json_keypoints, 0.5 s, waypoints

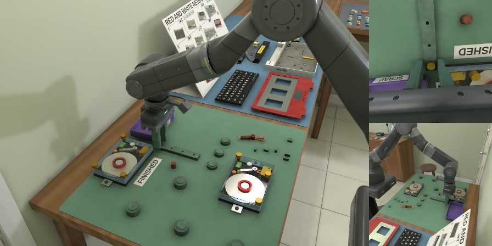R 698 -47 24, 0 0 -100, -1 100 0, 25. Base. Camera 320 574 616, 35 -73 -59, -91 -42 -2
{"arm": {"points": [698.5, -46.9, 144.4, 698.3, -69.5, 24.4, 697.6, -24.1, 24.4]}, "base": [0.0, 0.0, 0.000]}

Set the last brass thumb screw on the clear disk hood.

{"arm": {"points": [697.4, -46.5, 148.4, 698.2, -57.0, 28.4, 697.7, -36.6, 28.4]}, "base": [-0.2, 0.1, 0.000]}
